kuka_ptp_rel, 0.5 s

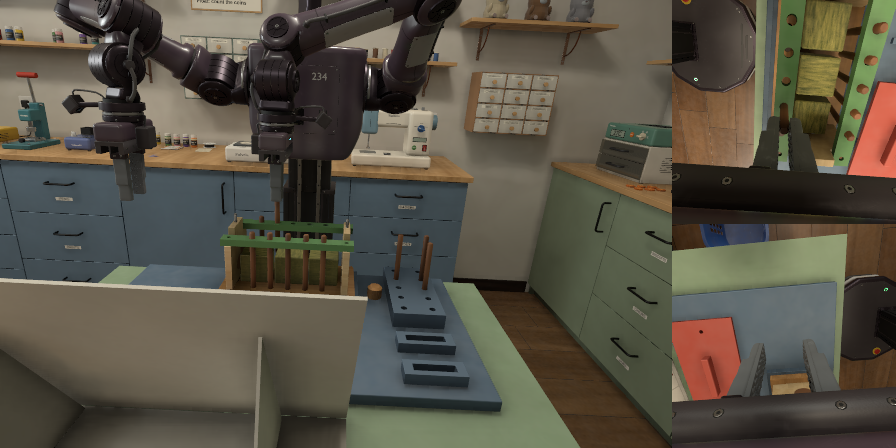R joints 134 51 -129 109 -79 23 51, 460 -276 213, 0 0 -100, -100 0 0, 36. L joints 127 7 -112 106 -63 31 99, 396 -29 203, -1 0 -100, 100 0 -1, 9. Torso joints 724. Base. Camera 1146 89 409, -94 0 -33, -2 100 5

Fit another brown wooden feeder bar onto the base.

L: PTP_REL {A1 -4.82, A2 -1.19, A3 -2.57, A4 0.09, A5 2.12, A6 -5.56, A7 0.56}
L: GRIP(0.0)
